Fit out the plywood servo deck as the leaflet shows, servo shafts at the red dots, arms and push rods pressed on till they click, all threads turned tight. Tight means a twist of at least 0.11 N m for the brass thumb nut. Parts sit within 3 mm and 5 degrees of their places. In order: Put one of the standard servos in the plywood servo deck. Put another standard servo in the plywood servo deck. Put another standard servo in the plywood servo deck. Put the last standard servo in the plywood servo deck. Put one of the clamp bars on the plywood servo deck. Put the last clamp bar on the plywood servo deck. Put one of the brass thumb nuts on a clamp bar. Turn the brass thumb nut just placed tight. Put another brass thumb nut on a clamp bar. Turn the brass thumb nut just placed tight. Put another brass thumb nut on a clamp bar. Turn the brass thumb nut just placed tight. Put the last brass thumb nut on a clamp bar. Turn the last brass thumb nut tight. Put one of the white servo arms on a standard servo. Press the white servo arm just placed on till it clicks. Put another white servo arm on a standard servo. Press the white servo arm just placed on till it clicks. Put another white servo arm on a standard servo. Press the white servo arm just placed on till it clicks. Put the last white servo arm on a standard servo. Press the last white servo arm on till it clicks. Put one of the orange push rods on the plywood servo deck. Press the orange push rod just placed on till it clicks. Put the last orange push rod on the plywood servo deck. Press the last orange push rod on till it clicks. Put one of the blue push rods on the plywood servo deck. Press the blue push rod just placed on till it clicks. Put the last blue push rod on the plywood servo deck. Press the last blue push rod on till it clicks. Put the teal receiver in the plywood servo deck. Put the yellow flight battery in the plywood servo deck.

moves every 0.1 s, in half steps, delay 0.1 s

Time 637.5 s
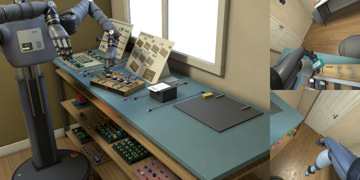C523 R421590584500600499553500415096t515488623i521606624m504606625r487607622l472604602e345542555 L456648688500600499531501595023t515473624i524435626m506434625r490457556l478459551e422560761

L447540564503552502500e527454486
L463542545502538501500e545462480
L480542525502522501500e543486486
L491538511e532506494
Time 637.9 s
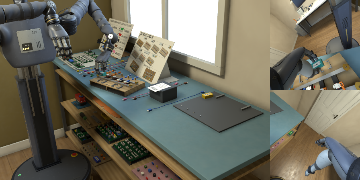C523 R421590584500600499553500415096t515488623i521606624m504606625r487607622l472604602e345542555 L444656701500600499564501577023t515473624i524435626m506434625r490457556l478459551e425554759

L498528503
L500518500
L500508500
L500504500
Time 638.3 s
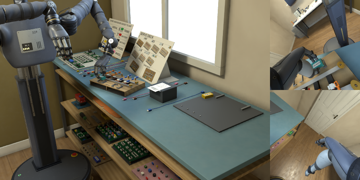C523 R421590584500600499553500415096t515488623i521606624m504606625r487607622l472604602e345542555 L443662702499600500567501574023t515473624i524435626m506434625r490457556l478459551e430556758

hold
hold
hold
L500502500
L499504497
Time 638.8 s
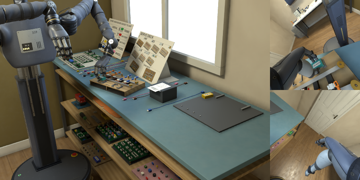C523 R421590584500600499553500415096t515488623i521606624m504606625r487607622l472604602e345542555 L443663702499600500567500574023t515473624i524435626m506434625r490457556l478459551e430556758

L499508497502500501500
L499510497
L501512498
L501512498
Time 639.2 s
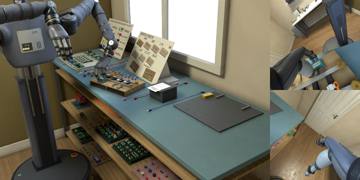C523 R421590584500600499553500415096t515488623i521606624m504606625r487607622l472604602e345542555 L443665702499600501567500574023t515473624i524435626m506434625r490457556l478459551e432557758

L500510500
L499506502
hold
L500500500
